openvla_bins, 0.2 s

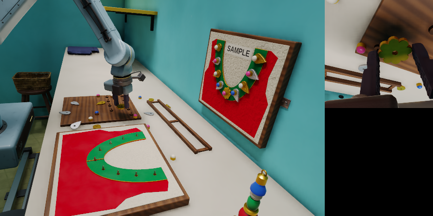R -141 -13 792, 2 87 49, -88 -22 42, 39. Base. Camera 385, 8 -91 -41

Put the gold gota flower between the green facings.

127 142 94 124 124 129 103 128 128 128
